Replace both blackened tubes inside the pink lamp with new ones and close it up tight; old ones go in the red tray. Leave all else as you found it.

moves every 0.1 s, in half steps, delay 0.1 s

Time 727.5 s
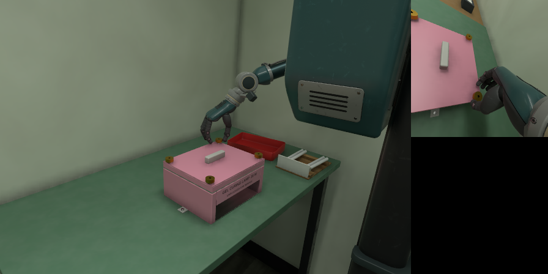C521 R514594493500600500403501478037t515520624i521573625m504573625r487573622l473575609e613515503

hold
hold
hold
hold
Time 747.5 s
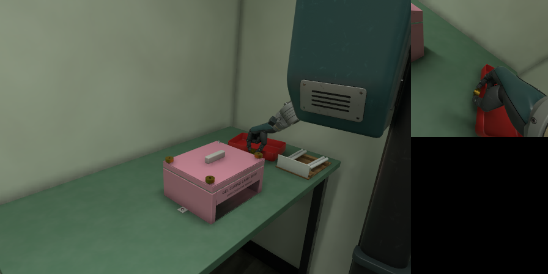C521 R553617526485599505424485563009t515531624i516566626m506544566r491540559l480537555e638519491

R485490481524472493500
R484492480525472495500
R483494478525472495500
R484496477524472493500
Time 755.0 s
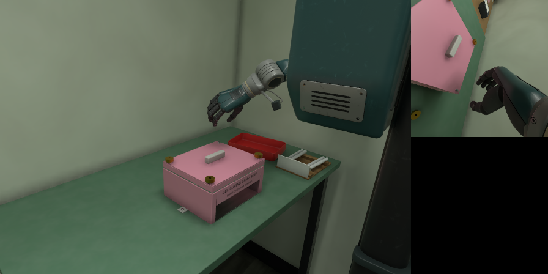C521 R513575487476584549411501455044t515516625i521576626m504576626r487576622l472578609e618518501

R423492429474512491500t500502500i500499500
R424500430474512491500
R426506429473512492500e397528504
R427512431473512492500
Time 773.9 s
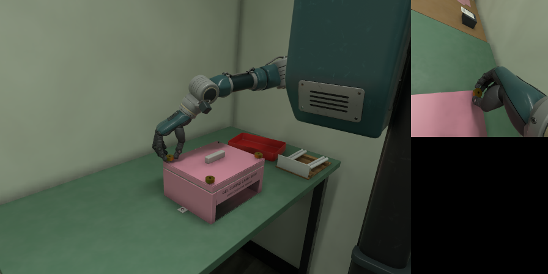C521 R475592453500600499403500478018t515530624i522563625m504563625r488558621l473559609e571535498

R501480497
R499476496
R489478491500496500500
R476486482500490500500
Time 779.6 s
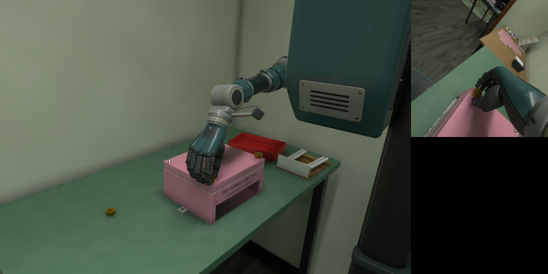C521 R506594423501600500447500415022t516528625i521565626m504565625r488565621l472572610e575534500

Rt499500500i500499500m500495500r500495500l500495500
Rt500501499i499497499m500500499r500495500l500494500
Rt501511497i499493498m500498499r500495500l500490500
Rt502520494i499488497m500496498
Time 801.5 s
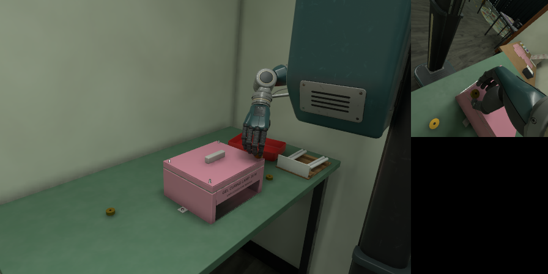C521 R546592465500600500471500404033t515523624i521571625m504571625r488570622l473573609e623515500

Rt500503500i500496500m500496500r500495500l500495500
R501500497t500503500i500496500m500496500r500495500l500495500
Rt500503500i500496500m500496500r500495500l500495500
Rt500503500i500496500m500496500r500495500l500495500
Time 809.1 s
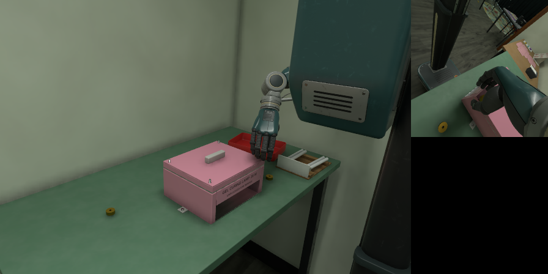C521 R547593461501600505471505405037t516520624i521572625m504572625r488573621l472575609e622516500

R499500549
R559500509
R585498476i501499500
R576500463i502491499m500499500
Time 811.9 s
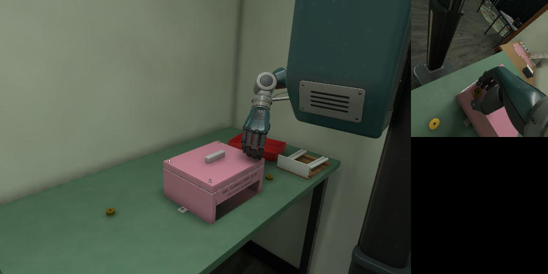C521 R546593464499600501471500404037t515520624i521572625m504573625r487573622l472575609e623515499

R499500498500500500500
R501500497
R507498503502500499500
R517498515508500497500
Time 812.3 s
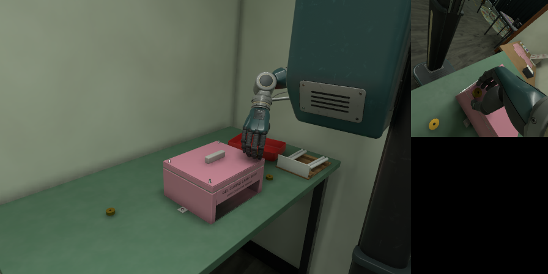C521 R545593464499600500471500404037t515520624i521572625m504573625r487573622l472575609e623515499

R537498509508500497500
R563498489m500499500
R540500470
R474500455
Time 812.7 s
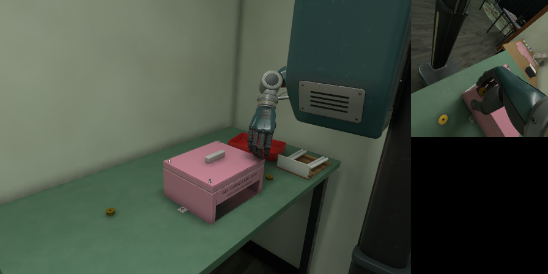C521 R554593465501600504470504405038t515520624i521572625m504574626r487577622l472575609e631512496

R423500482
R420500542
R468500560
R535500527
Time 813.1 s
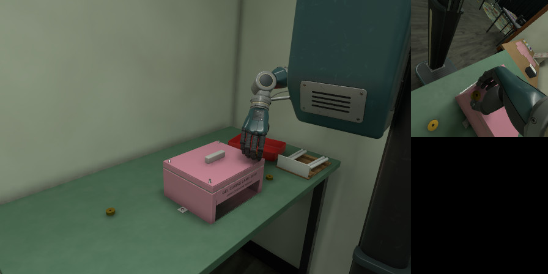C521 R541593467501600504471504405037t515520624i521572625m504573625r487573622l472575609e620516501

R577498489
R591500467
R548502460i500493499
R471502454i500499500m501496499e463512517
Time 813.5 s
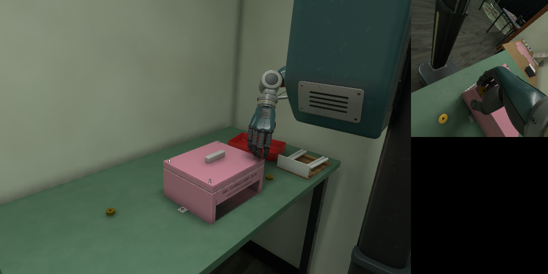C521 R555593465500600504470504405038t515520624i521573625m504574626r487577622l472575609e632512496

R420500482
R420500539502500499500
R469500557
R536498529
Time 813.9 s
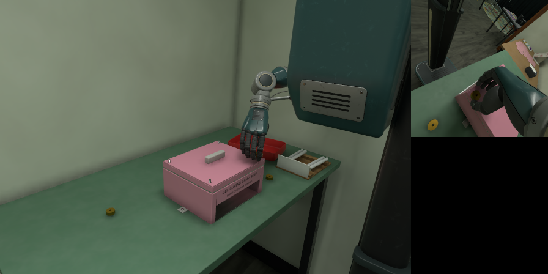C521 R541593467501600505470505405037t515520624i521572625m504572625r487573622l472575609e620516501

R578498491
R591502467m500501500
R550502459i501492499m501494499
R473500453i500499500m500495499
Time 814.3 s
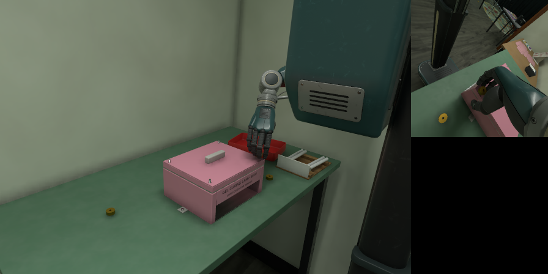C521 R555593465500600505470505405039t515520624i521573625m504575626r487578622l472575609e632512496

R422498480m500499500
R420500539e437516525
R467500558
R533500528
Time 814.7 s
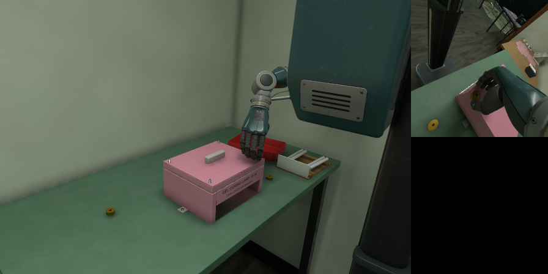C521 R541593467501600505470505405037t515520624i521573625m504573625r487573622l472575609e620516501

R578500491
R591502467
R549502462i501493499
R473500460i500498500m500495499
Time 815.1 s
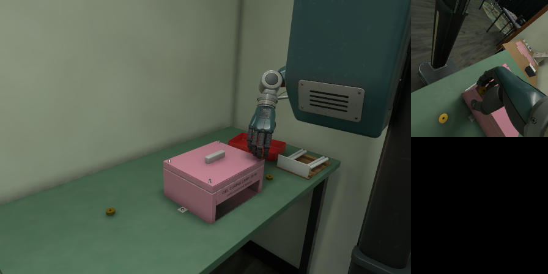C521 R553593466500600505470504405040t515520624i521574626m504576626r487578622l472575609e630512496

R433500475497498499500m500499500
R452500508494500502500i500501500
R484500523492500503500
hold
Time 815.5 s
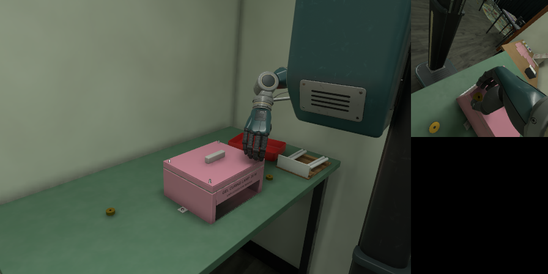C521 R545593464500600502470502405037t515520624i521572625m504573625r487573622l472575609e624516499

hold
hold
hold
hold
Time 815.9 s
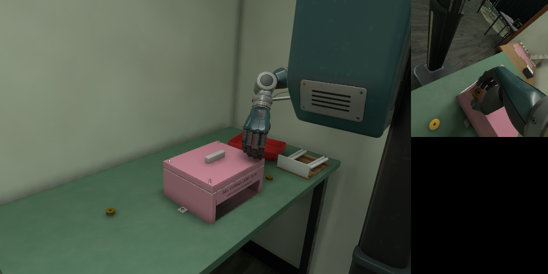C521 R546593464499600501471500404037t515520624i521573625m504573625r487573622l472575609e624516499

Rt500502500i500498500m500497500r500497500l500497500
Rt500504500i500495500m500495500r500495500l500495500
Rm500495500r500495500l500495500
Rt500504500i500495500m500494500r500495500l500495500
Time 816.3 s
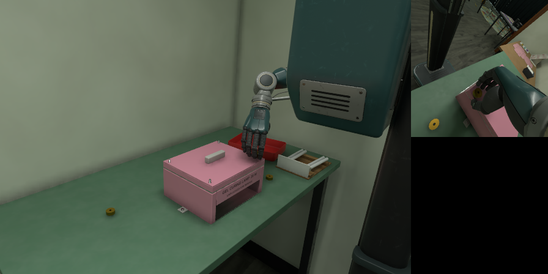C521 R546593464499600501471500404032t515523624i521570625m504569626r487570622l472572609e624516499

Rt500503500i500495500m500494500r500494500l500495500
Rt500503500i500495500m500494500r500495500l500495500
Rt500503500i500495500m500494500r500494500l500495500
Rt500504500i500495500m500499499r500494500l500495500
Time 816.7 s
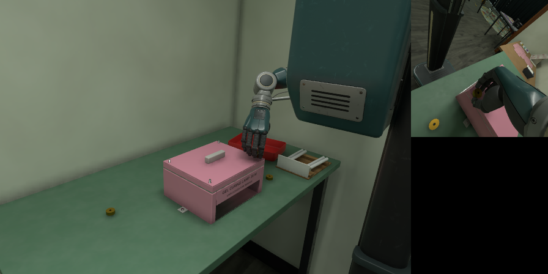C521 R546593464499600501471500404022t515526624i521564625m504563626r487563622l472566609e624516499

Ri500499500m500500499r500494500l500495500
Rt500505499i500497499m500497499l500495500
Rt500510498i499495498m500495499
Rt501511497i499493498m500494498
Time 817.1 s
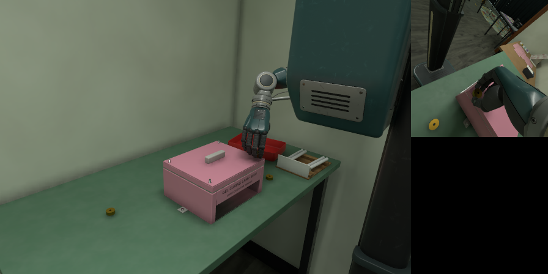C521 R546593464499600501471500404019t515528624i521563626m504562626r487557622l472559609e624516499

Rt501511497i499492498m501493498r500498500l500498500
R499496498i500492498
R501494497t500511497
hold
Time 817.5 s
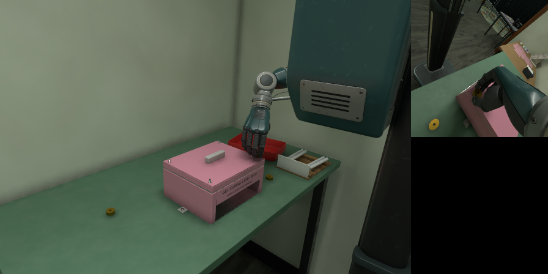C521 R545593464499600500471500404018t516529624i521562626m504562626r487555622l472557609e624515499

hold
hold
R501494497
R501488497
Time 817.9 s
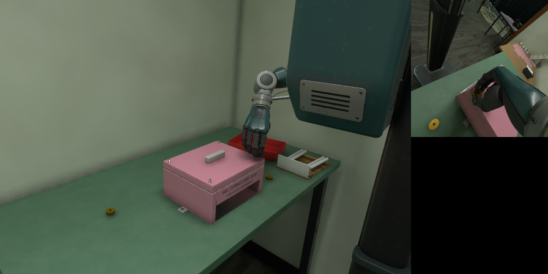C521 R546592464499600501471500404018t515529624i521562626m504562626r487555622l472557609e624515499

R501480497
R500476500
R503474512500504500500
R506478527500508500500
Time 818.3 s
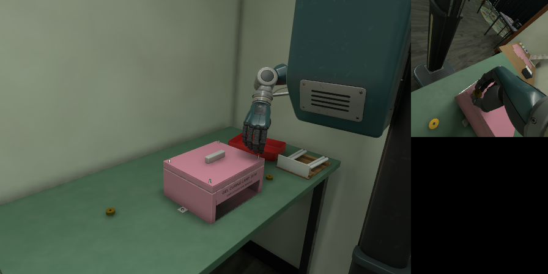C521 R546588465499600501470500404018t515529624i521561625m504561626r487555622l472557609e626513498

R511502553500512500500
R517530575500514500500
R520552583500512500500
R519566579500512500500
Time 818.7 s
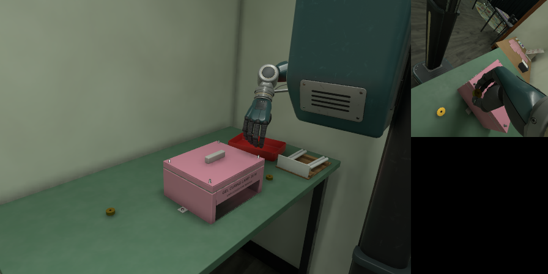C521 R548589476499600500463500407018t515528624i521561625m504561626r487555622l472557609e629512497

R517578568500512500500t501513497e484514506
R513586559502510499500t501514496m500493497
R510590547502508499500t502516495i499492497
R510592532500508500500t502517495i499491497m500492497
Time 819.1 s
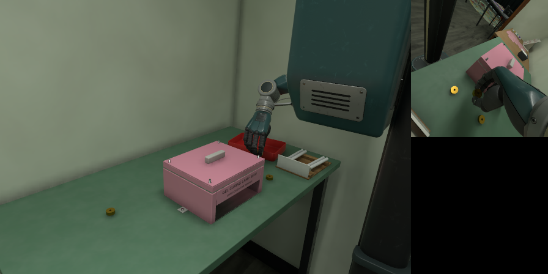C521 R552606492499600500455499411018t515529624i521561625m504561626r487555622l472557609e626516498

R507574517
R503552505503502501500
R499534498
R499522496t500511497i500493498m500494498
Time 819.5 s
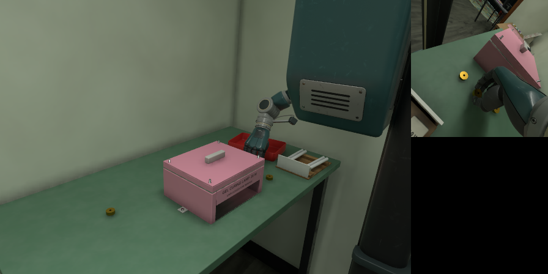C521 R553623497499600499452499412017t516529624i521561625m504561626r487555622l472557609e620524499

R501510497
Rt500512497
Rt500514496i499492498
Rt500516495m501493497
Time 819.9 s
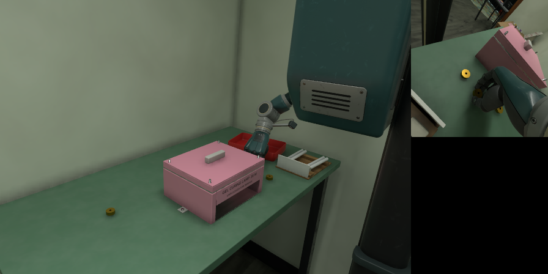C521 R553625497499600500452499412017t516529624i521561626m504561626r487555622l472557609e620525499

Rt500513497i499493498m501495498
Rt500504499i500498499m500498499
Rt500499500i501500500m499500500r500501500l500501500
R501502497t500498500i501501500m500501500r500502500l500502500
R501498497t500498500i500502500m500502500r500503500l500503500
Rt500498500i500503500m500503500r500503500l500503500
R501492497t500495500i500507500m500508500r500507500l500507500
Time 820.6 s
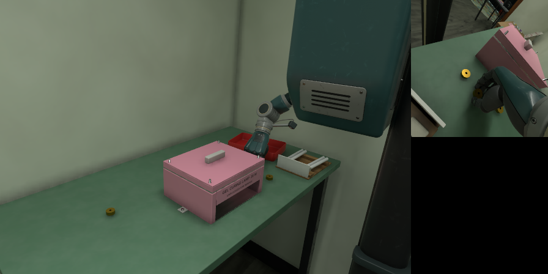C521 R553625497499600500452499412022t516526624i522563625m503562626r487557622l472559609e620525499

R501476497t499492500i500509500m500514500r500511500l498514500
R499460498t499495500m501509500r500511500l500514500e511476502
R498470497t499499500m501504500r500510500
R499488496
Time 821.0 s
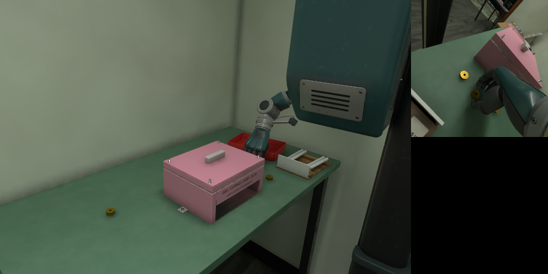C521 R553620497499600500452500412038t515520624i522572625m504574626r487569622l471573609e621521499

Rm500499500
hold
hold
Rt500496501i499505501m500495498r500499499
Rt499486502i497516502m500482487r501487493l501495499
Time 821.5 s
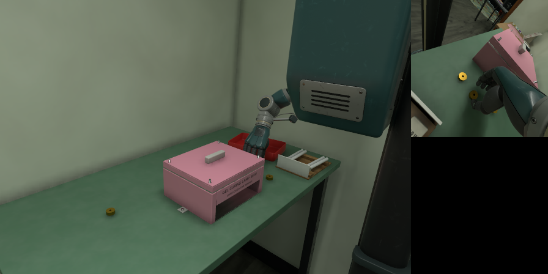C521 R553619497499600500452500412037t515521624i522573625m504573626r487573622l472575609e622521499

Rt500476501i495526500m501473469r502471475l504478490
Rt500473498i495526497m502477460r502469456l507464470
Rt501481497m502489467r502483459l505471455
Rt500490497r501495474l503488465
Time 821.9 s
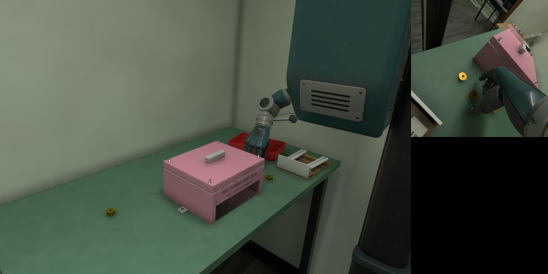C521 R553619497499600500452500412063t515494625i516601625m505544588r490540586l478543589e622521499

Rt500496499i499502499m500499493l500500481
Rm500500495l500501495
R501494497t500507501i500498500r500501496l500500497
R498468497500502500500i500493501
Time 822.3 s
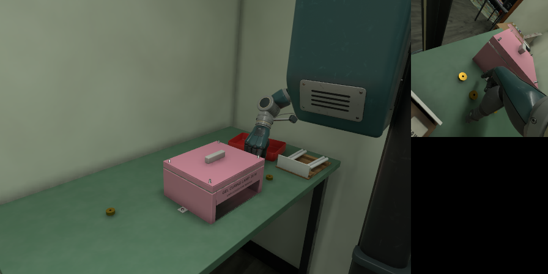C521 R553619497499600500452500412071t515488623i515605624m506543576r490539570l479539561e622521499

R496438493t500508502i500490503r500501497
R488412486500504500500t500501500i500496501
R479400480500506500500
R470402470500506500500
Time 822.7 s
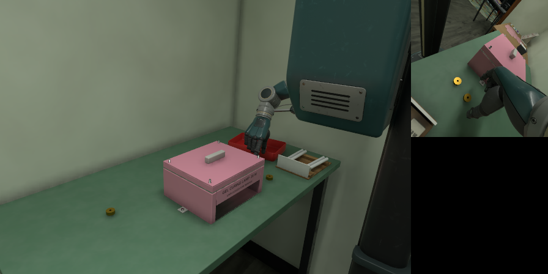C521 R552608496499600500450500413059t515496625i515597626m506543574r490540566l479539560e626516498

R460408462500506500500
R446418452500508500500i500501500
R438430443499510498500
R432446435499512498500e465498516
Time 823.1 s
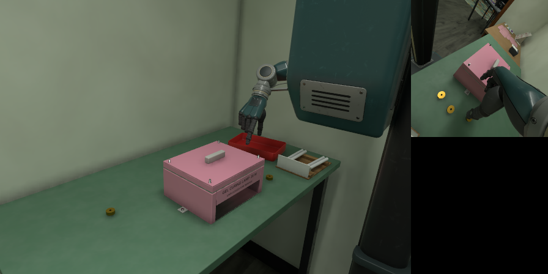C521 R542586487499600501445500417061t515495624i515598625m506543574r490540566l479539560e627512498

R427458431500512500500e453502520
R423472429500512500500e442506522
R421484425500512500500
R421500425500512500500
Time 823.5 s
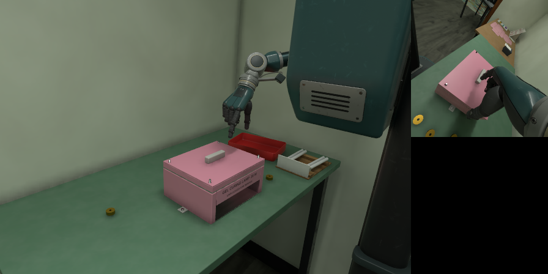C521 R525578472500600501438500422061t515495624i515599625m506543574r490540566l479539560e614513503

R426516429500512500500
R444528446500512500500
R465532466501510502500
R486520483
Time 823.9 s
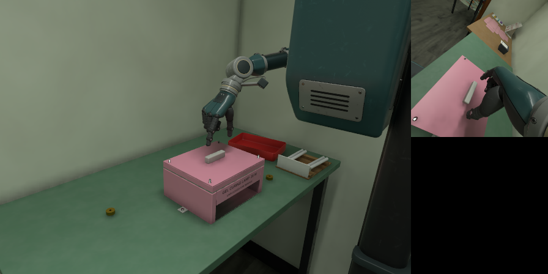C521 R512581460501600501432501427061t515495624i515599625m506543574r490540566l479539560e601517505

R497506492
hold
R501500497
R501504497
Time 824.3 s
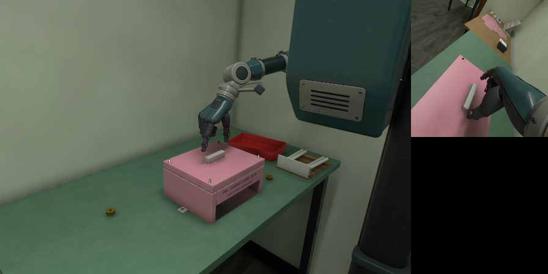C521 R510584459500600501430501428061t515495624i515599625m506543574r490540566l479539560e599519505

R501524497e500504500
R503544498497500499500e496512498
R502546499
R501536497
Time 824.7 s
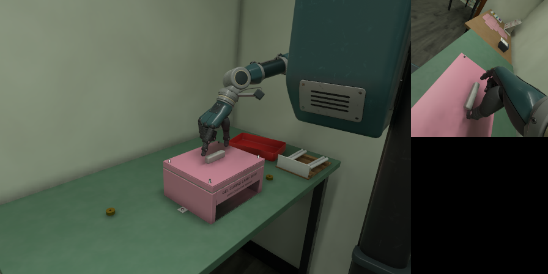C521 R510590459500600500430500428061t515495624i515598625m506543574r490540566l479539560e598521505

R499518496
R502506496
hold
hold
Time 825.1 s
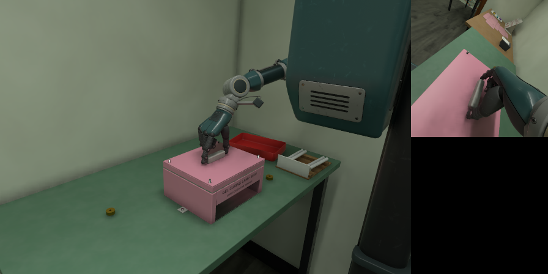C521 R510594459500600499430500428061t515495624i515598625m506543574r490540566l479539560e598522505

Rt500504500i500497500
Rt500506500i500495500
Rt500506500i500495500
Rt500506500i500495500
Rt500506500i499500500
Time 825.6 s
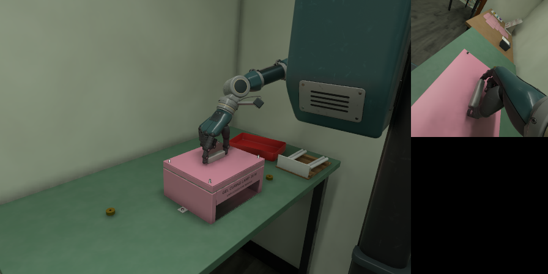C521 R510594459500600500430500428052t515501624i515594625m506543574r490540566l479539560e598522505

Rt500516501i500485501m500500499r500500499l500501499
Rt501532498i502467499m500500497r500500497l501500497
Rt503544493i504453493l501500497
R499498496t503544492m500500497r500500497l501500497
